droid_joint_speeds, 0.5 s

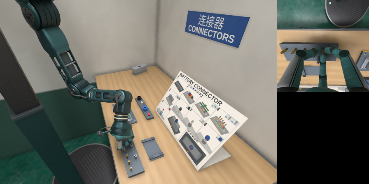R joints 70 9 93 -38 -89 -111, 144 -376 840, 0 0 -100, 80 60 0, 12, tips 0 -14 152, 12 7 152, -12 7 153. Torso joints 745. Base. Camera -83 -735 1432, 56 60 -56, 72 -69 -2

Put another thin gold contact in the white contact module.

[0.00, 0.00, 0.00, 0.00, 0.00, 0.00, 1.00, 0.000, 0.008, -0.005, -0.011, -0.007, -0.007, 0.013, -0.006, -0.008, 0.000, 0.000, 0.000, 0.000]
